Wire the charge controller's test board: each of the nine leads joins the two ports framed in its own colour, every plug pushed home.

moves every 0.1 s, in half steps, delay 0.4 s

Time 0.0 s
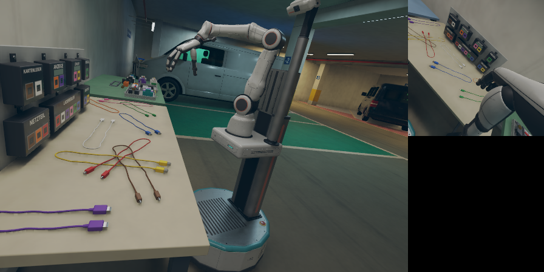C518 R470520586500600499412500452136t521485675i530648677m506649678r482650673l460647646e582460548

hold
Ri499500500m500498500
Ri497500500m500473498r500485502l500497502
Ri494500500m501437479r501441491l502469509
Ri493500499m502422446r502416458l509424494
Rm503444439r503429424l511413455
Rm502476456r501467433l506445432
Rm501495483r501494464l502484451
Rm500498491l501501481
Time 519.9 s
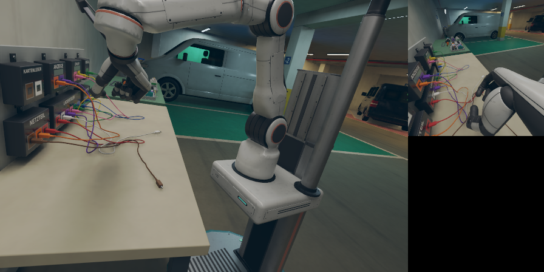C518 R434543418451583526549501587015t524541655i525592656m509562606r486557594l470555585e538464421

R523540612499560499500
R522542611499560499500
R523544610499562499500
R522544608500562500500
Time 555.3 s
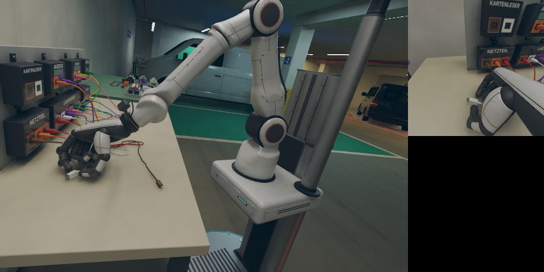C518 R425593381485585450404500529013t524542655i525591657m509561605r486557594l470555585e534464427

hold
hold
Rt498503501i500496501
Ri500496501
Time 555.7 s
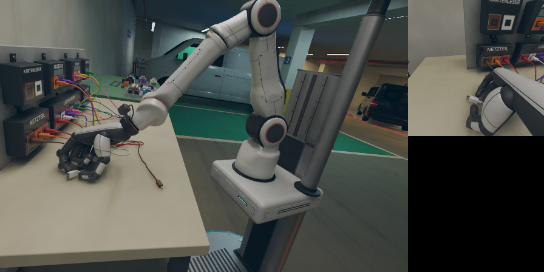C518 R425595381485585449404500529013t525542654i525591656m509561605r486557594l470555585e533465427

Ri500496501
Rt498503500i500495500
Rt498504500i500495500
Ri501495500
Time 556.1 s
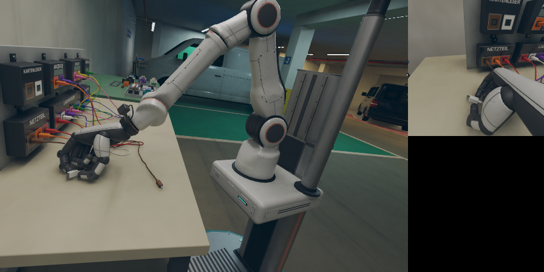C518 R425595381485585449404500529006t526546654i525585656m509561605r486557594l470555585e533465427

Rt499504500i501495500
Rt499499500i499500500
Rt499506498i501494497m500500498r500500498l500500498
Rt500514494i502487493m500500495r500500496l501500496
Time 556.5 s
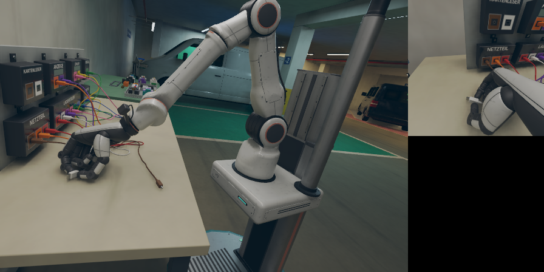C518 R425595381485585449404500529002t526548654i526581656m509561605r486557594l470555585e533465427

Rt501519492i504482490r500500496
Rm500500495r500500496l501501496
Rt501519492m500500496r500500496l501501496
Rm500500496r500500496
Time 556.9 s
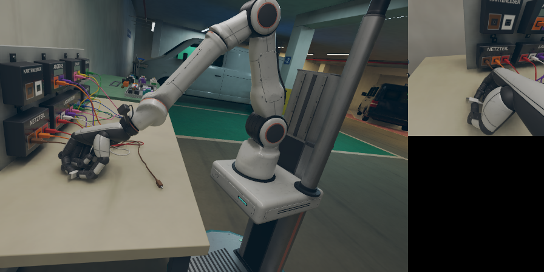C518 R425595381485585449404500529000t526549654i526578656m509561605r486557593l470555585e533465427

Rm500500496r500501496l500501497
Rm500500496r500501496l500501497
Ri504482490m500500496r499501496l500501497
Rm500500496r499501496l500501497
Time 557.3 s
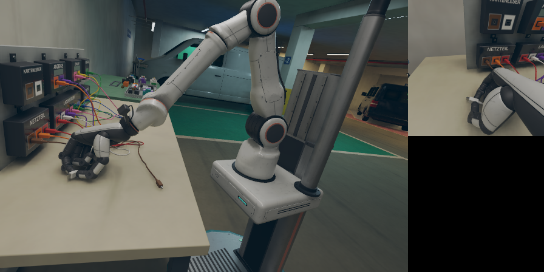C518 R425595381485585450404500529000t526551654i526577656m509562598r486557587l470556579e533465427

hold
Rt501519491m500501497r500502498l500501498
hold
Rm500502498r500502499l500501499
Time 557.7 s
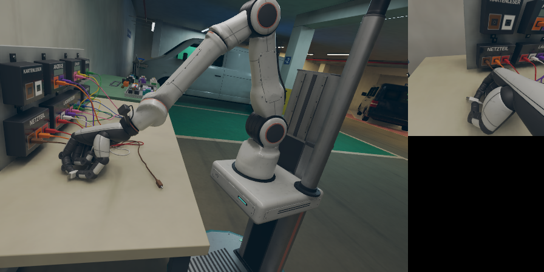C518 R425595381485585450404500529000t526551654i526577656m509562593r486558582l470558575e533465427

hold
hold
hold
hold
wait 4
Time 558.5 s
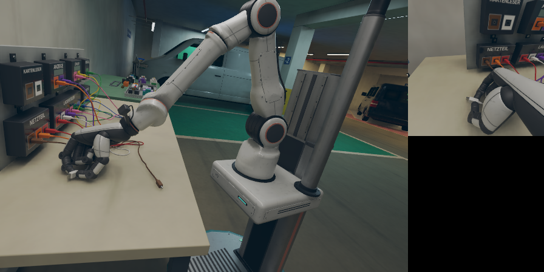C518 R425595381484585450404499529000t526551654i526577656m509564589r486560580l469559572e533465427

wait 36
R501504501
R501500501r499501499
Rt500514494i502489493m500500503r500500502l501499502
R501500501t499504498i500500497m500498510r500499505l502497505
Rt499496501i499509500m500500510r500499509l501498507
Rt499495501i499509501m500499512r500498507l500498506
Rt499494501i499508501l500499503
Rt498495501i499506501m500499505r500500503l500500502
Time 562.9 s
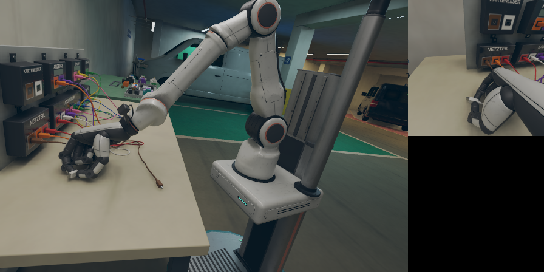C518 R425595381485585450404500529000t526551654i526577656m509564589r486561580l469559573e533465427

Rt498496501m500500503r500500503l501500502
R501500501499500501500r500500503l501500502
R502498504494498503500r500500503l501500502
R504498504490494502500t500501501i500501500r500499503l501499503
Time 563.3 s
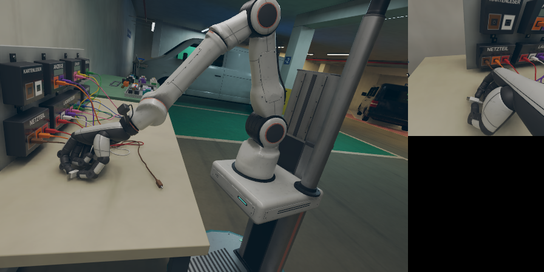C518 R425595381485585450404500529006t525547654i525587656m509562604r486558589l469556580e533465427

R506498500492494500500t501506498i501495498m500500498r500499500l501500501
Rt501511496i501491496m500499495r500500496l500501497
Rt501514494i502487494r500500496l501500496
Rt501511496m500500495r500500496l501501496
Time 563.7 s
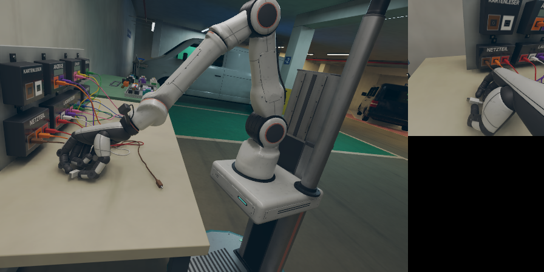C518 R425594381484583447404500528010t524544655i525590657m509562606r486558592l470556583e532465428

Rt500495502i500502502m499501504r500499504l500499503
R501498501t500499500i500497500m500501501r500500501l500500501
Rt500503499i501494499m500500496r500501497l500501497
Ri501493498m500500495r500500496l501501496
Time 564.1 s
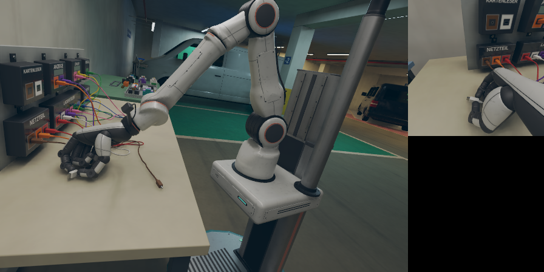C518 R426594381486582445403500526000t525554652i526582654m509561601r486558590l470556581e532465428

Rt501506498i501494498m500500496r500500496l501501497
Rt501506498i501494498m500500496r499501496l501501497
Rm500500496r499501496l500501497
Rm500500496r500501496l500501497
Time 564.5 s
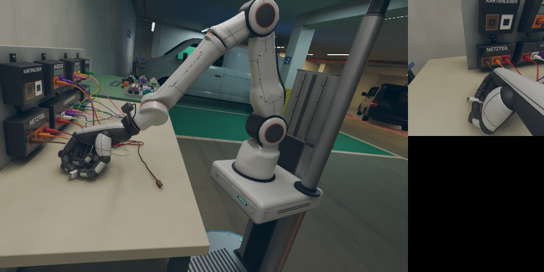C518 R426594381486582445403500526000t525553652i526581654m509562599r486558588l470557579e532465428

Rt501507498i501493498m500500496r500501496l500501497
R501500501
Rm500501497r499501497l500501498
Rt500509496i501492496m500502498r499502498
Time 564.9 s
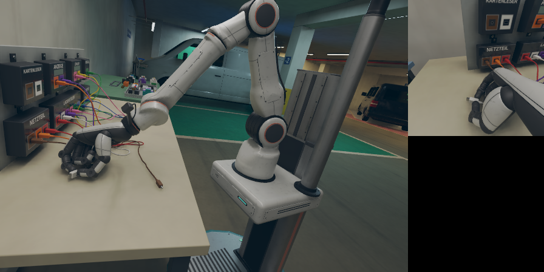C518 R426594381486582445403500526000t525553653i526580655m509562594r486558584l470558576e532465428

Rt501511495i502490495
Rt501514494i502487494r500502499
R501504501t502516493i503486493
R501506501t502517492i503484491
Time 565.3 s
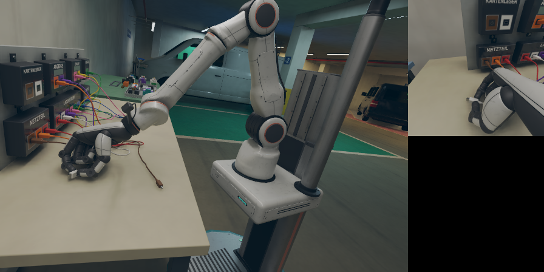C518 R426594381485582445403500526000t525553654i526580656m509563590r486559580l469559573e532465428

R503510500t502519491i503483490
hold
R503510500
R501502501
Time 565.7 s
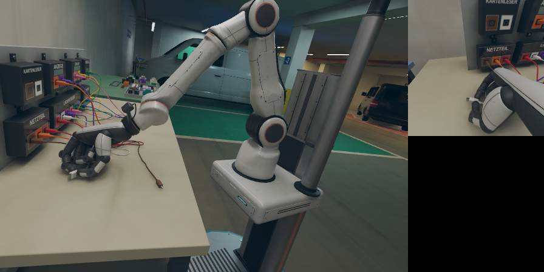C518 R426594381485582445403500526000t525553654i526580656m509564589r486561579l469559572e532465428

R501490501
R501474501
R500458500t502515493i503486493m500501499l500500499
R497440506500508497500t501510495i502490495m500501498r500501498l500501499
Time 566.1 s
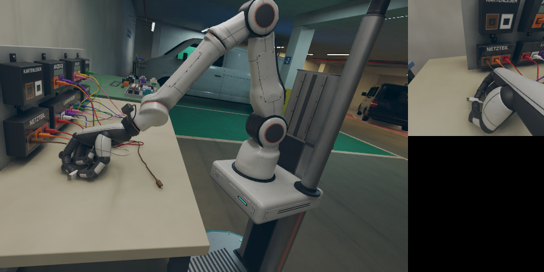C518 R426594381486582445403500526000t525553654i526580656m509564589r486561579l469559572e532465428

R492422512498524490500t501508496i501491496
R484412520495536485500t501509496m500499500r500500499l501500500
R480420525494538480500t502511495i502489494r499500501
R478432526489538476500t502513494i503487493
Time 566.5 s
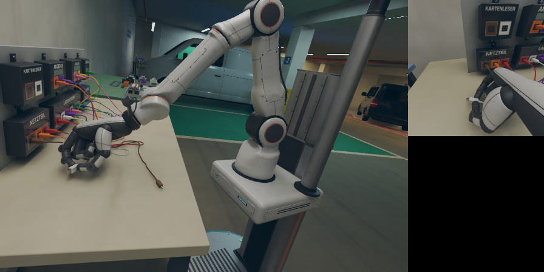C518 R425586382485582445404501528000t525554654i527580656m509565588r486561579l468560572e539463430

R477444525482538475500t502515493i503485492m500500501
R478454526477536475500t502517492i502483491
R480460528475534474500t502519491i502482490
R480462528472532474500t503519490
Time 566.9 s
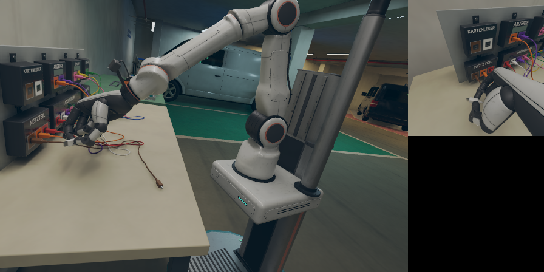C518 R422571386481582445415514550000t524553654i526580656m509564588r486561579l469560572e547460431

R478464526469530474500i504481489
R480466525468526473500
R478468526467524474500
R480470528465524476500
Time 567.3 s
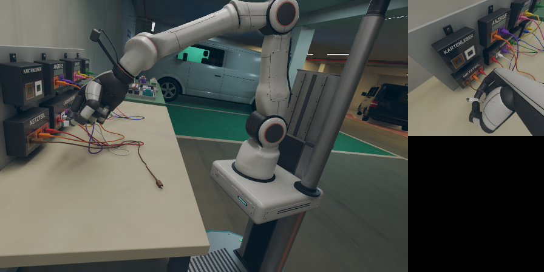C518 R416560392480573435439543567000t524554654i531580657m509564589r485561579l469560572e546460432

R480474528464522474500
R478474526461520477500
R480478525460516479500
R480482525458516477500
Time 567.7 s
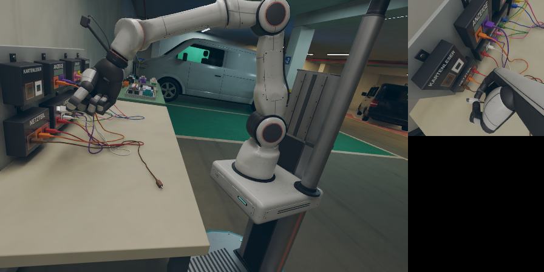C518 R412553396479561424461566564000t522554654i526580657m509564589r485561579l469560572e542461433

R477484525458514477500
R475488523457512479500
R474492522456512480500
R477496519460510484500
